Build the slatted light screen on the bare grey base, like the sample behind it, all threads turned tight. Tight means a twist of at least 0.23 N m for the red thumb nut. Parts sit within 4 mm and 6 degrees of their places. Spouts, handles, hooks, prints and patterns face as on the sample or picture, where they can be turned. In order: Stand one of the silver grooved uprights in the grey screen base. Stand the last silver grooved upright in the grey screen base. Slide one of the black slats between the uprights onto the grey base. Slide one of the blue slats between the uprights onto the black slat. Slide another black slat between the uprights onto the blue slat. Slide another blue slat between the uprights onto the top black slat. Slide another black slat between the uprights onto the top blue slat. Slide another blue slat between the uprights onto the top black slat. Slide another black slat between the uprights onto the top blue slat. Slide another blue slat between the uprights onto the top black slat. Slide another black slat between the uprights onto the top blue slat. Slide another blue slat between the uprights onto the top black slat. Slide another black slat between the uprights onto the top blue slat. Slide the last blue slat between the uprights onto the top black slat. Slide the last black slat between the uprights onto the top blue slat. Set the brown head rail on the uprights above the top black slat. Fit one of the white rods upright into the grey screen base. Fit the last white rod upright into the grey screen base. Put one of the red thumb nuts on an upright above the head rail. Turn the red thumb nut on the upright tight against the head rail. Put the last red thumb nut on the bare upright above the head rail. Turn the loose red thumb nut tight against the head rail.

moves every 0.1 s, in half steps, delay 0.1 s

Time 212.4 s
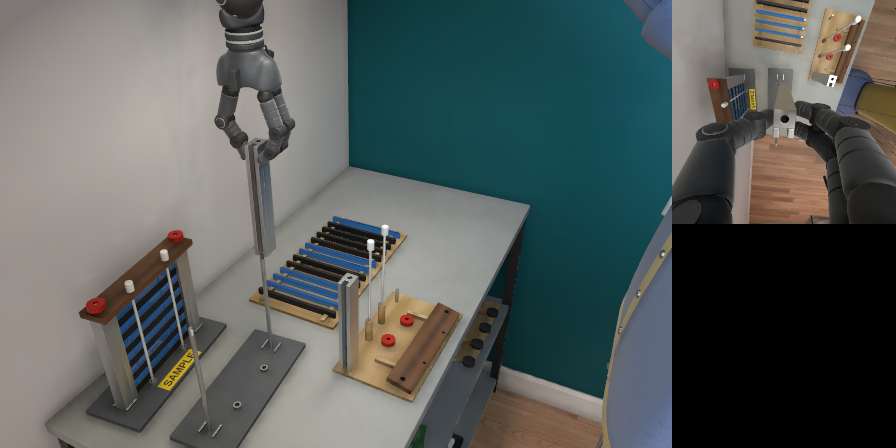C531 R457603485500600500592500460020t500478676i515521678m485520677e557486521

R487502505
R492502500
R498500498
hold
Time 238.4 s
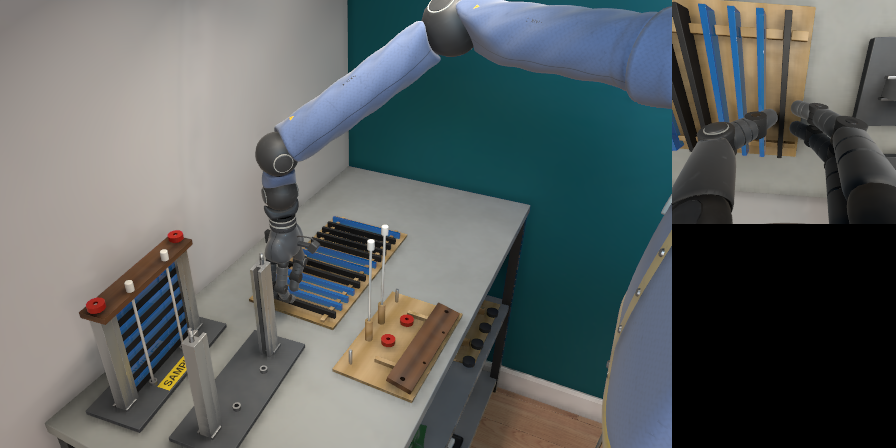C531 R463713528501600503453503412016t500480676i515518678m485519678e550564540

R500524498t500506498i500495498m500495498
R502512498t500511496i500491497m500491497
Rt500499501i500501501m500501501
Rt500496502i500504502
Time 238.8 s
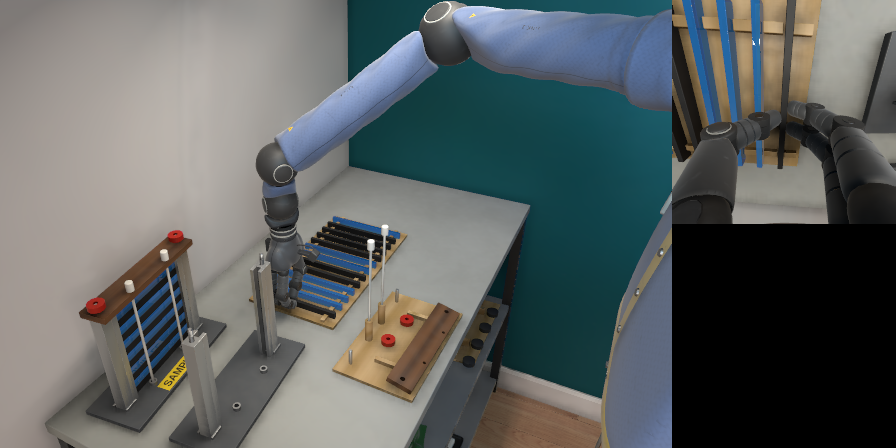C531 R462718528501600503453503412005t500485675i515513676m485513676e549568539

Ri500505502m500505502
Rt500497502i500502501m500502501
Rt500503501i500496500m500495500
R502498498t500505500i500494499
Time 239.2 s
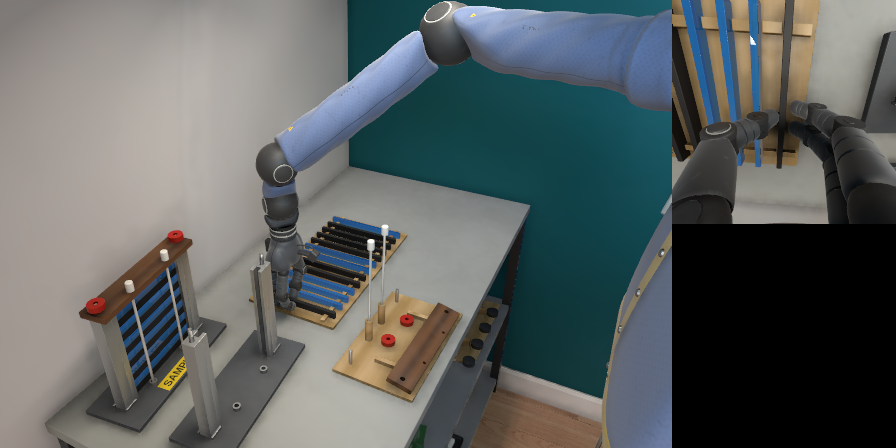C531 R462718528501600503453503412013t500482677i515517678m485517679e549568539

Rt500501499i500494499m500493499
Ri500495500m500494499
Rt500505499i500499500m500497499
Rt500512496i500495498m500494497
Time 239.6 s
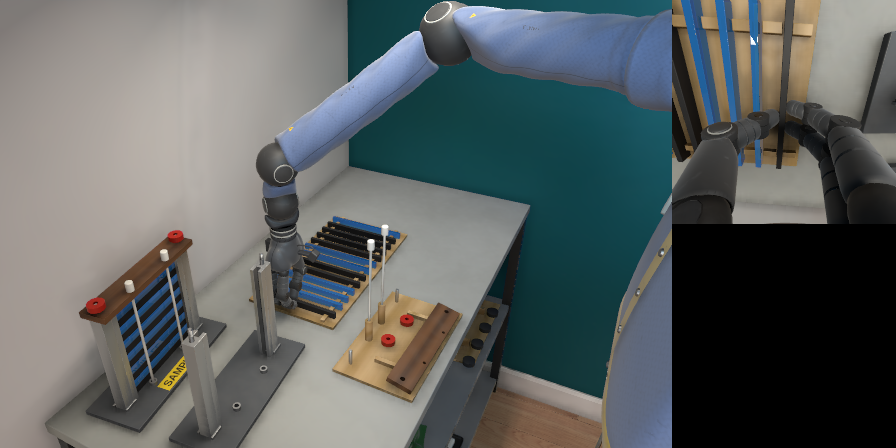C531 R462718528501600503453503412006t500483677i515512678m485511678e549568539

Rt500519492i500491495m500490495
Rt500519491i500488494m500487494
Rt500518492
hold
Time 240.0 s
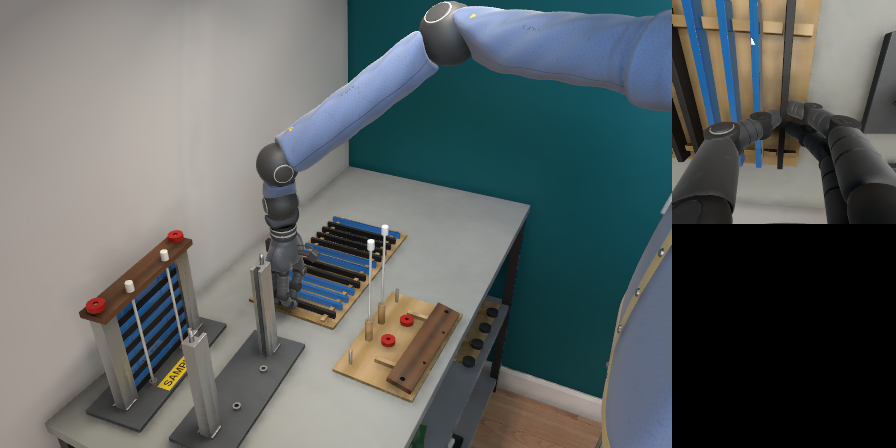C531 R463718528501600503453503412003t500486676i515511678m485511678e549568539

hold
R499482496
R499466496
R499442496500498500500
R498424492500492500500
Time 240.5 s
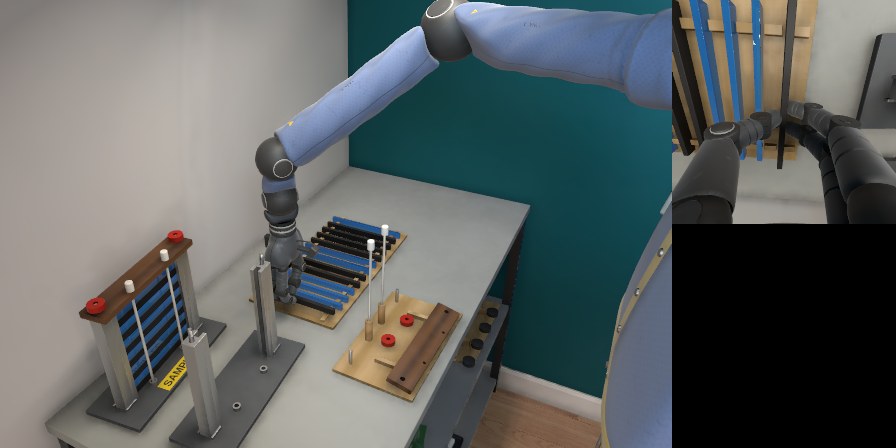C531 R462715528501600503453503412003t500486676i515512678m485511678e550566540

R486404478500476500500e493436497
R477398464500458498500e479428486
R466394452500444498500e473426479
R463394448500438498500e470428473
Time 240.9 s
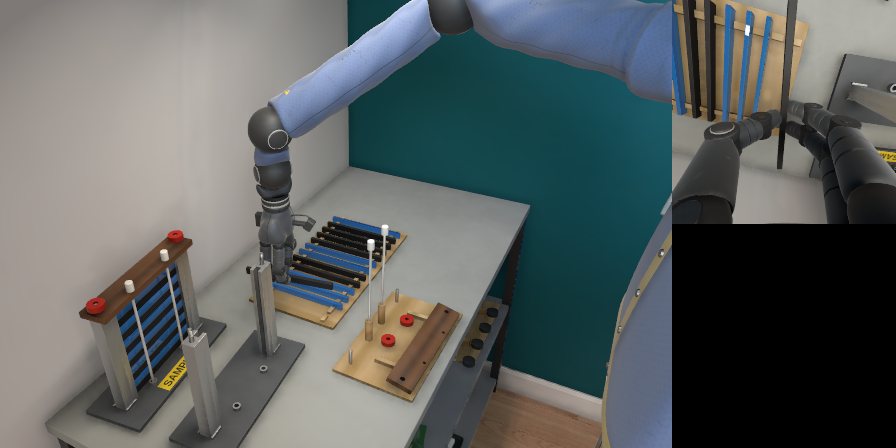C531 R459694523500600503474503404003t500486676i515512678m485511678e550553540

R465400448498438498500e470430469
R465396448498440498500e471426467
R467398443500438498500
R469404437500440498500e476460472
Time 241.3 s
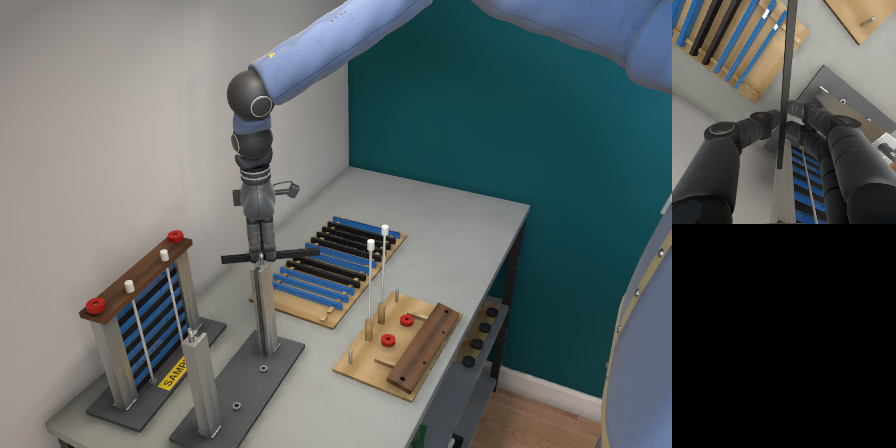C531 R452675513499600502514502401003t500486676i515512678m485511678e545536534

R471414424498442498500e477474474
R473426416498442498500e468464463
R477436403498446498500e460456453
R483448391500450498500
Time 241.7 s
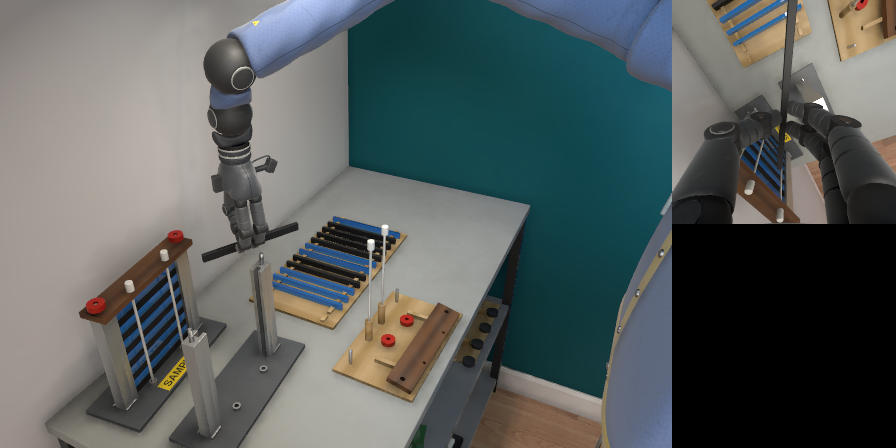C531 R445657498499600501555501417003t500486676i515512678m485511678e540525528

R488460384500454498500
R490470384500456498500
R493474389498460498500e459478447
R494478395498464498500
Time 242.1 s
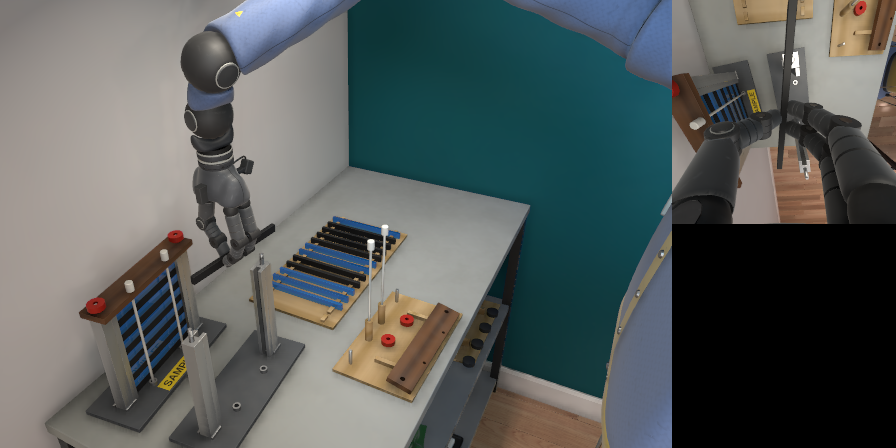C531 R442648472500600501583500444003t500486676i515512678m485511678e532517517

R498494425498472498500t500516493i500487494m500486494
R501514455498480498500
R502534481
R501544494500498498500
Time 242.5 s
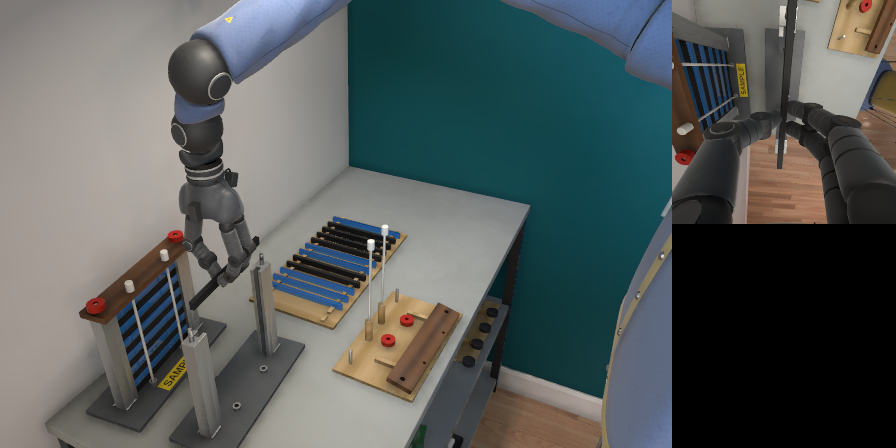C531 R441648458502600500592498461003t500486676i515512678m485511678e526515509

R502546498
R501538496
R503522495
hold
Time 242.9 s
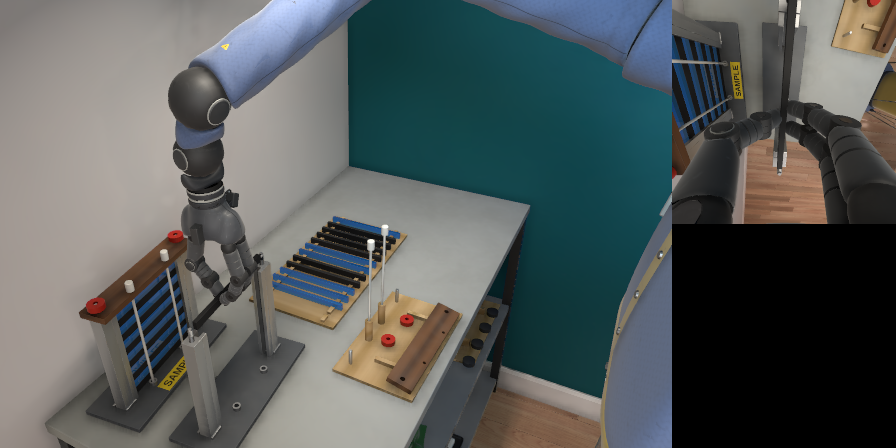C531 R441658458503600499592497461003t500486676i515512678m485511678e523521508

hold
hold
hold
R499502496500500502500
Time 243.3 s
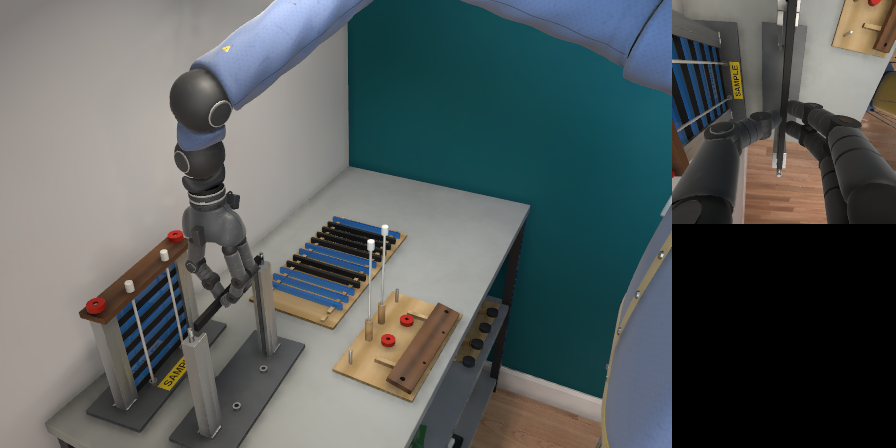C531 R442658458502600500592498461003t500486676i515512678m485511678e523522508

R499506496500498502500
R501508496500498502500
R501508496
R501510496
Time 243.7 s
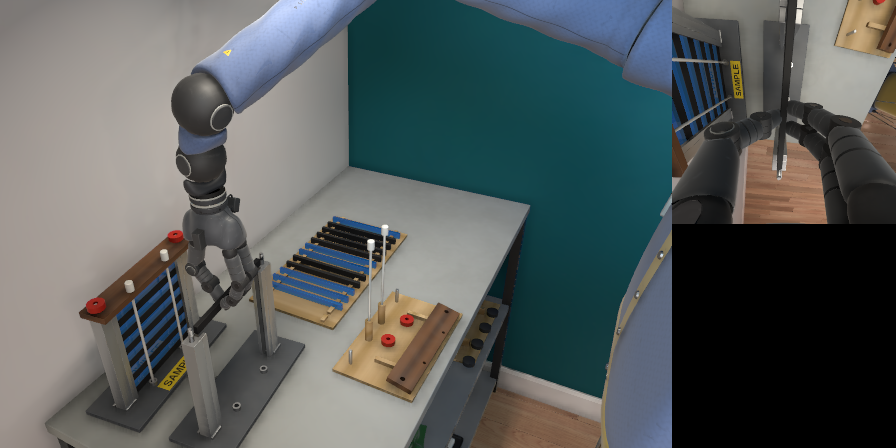C531 R441660458501600500592499462003t500486676i515512678m485511678e523523509

R501516496
R501534496e489524496
R502552498e487534496
R500574498e483550495
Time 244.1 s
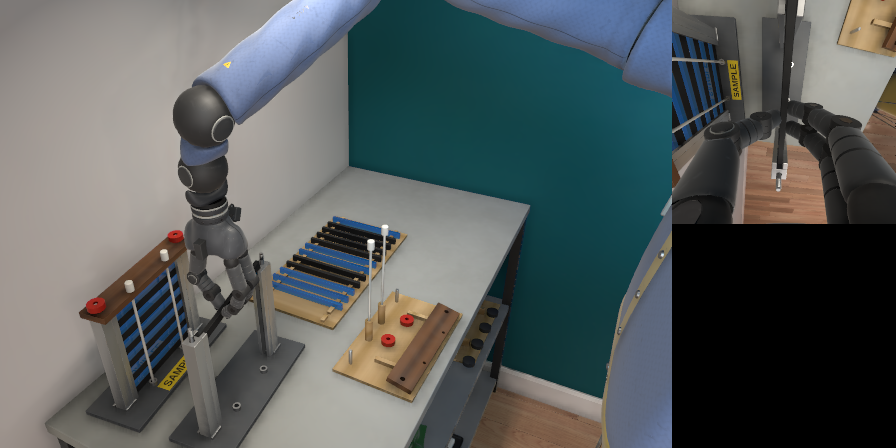C531 R441666457501600500592499462003t500486676i515511677m485511678e522526508

R500588498
R502594498
R502594498
R501592496
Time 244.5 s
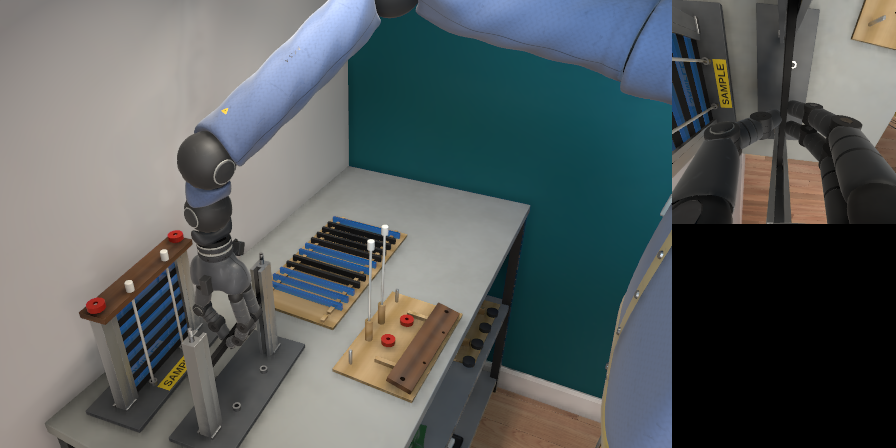C531 R441685458502600500592498462003t500486676i515511677m485511678e518537507

R502592498e483566487
R502590498
R501584496
R502568498
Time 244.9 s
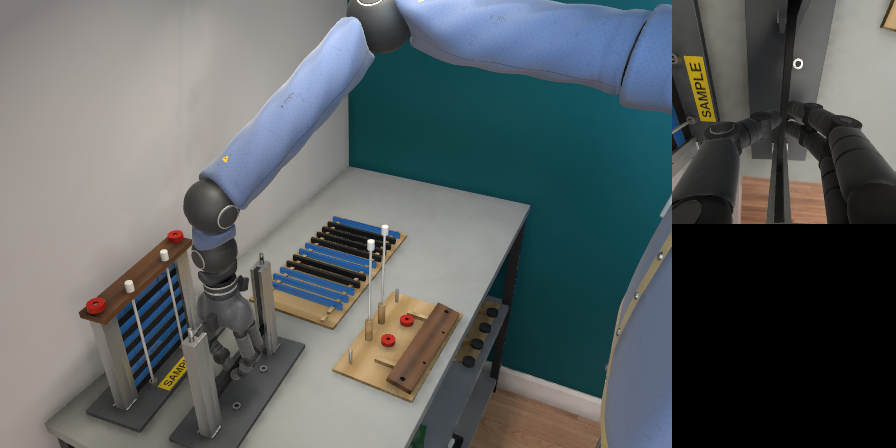C531 R441706458502600500592498462003t500486676i515511677m485511678e514552504

R502550498500500502500e498558498
R502532498e505550505
R502522498e507546507
R500508498e505526503
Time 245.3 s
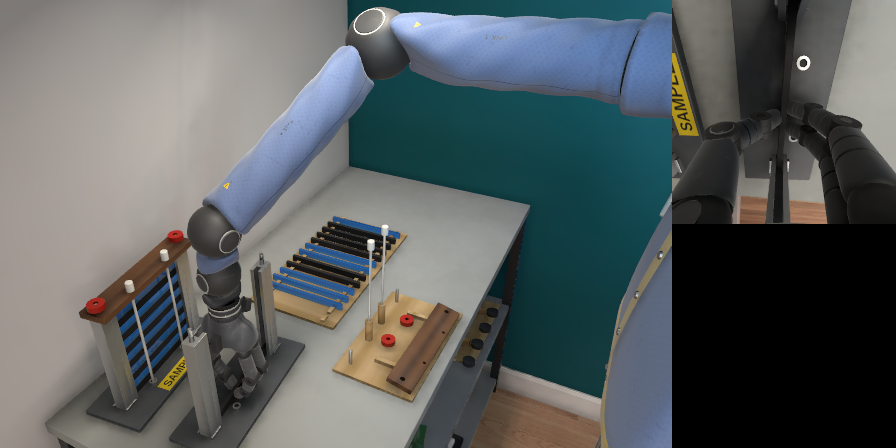C531 R441716458501600500592499462003t500486676i515512677m485511678e514563504

R502502498
Rt500517492i500488495m500487495
hold
Rt500513494i500491496m500490496
Rt500504499i500497499m500497499
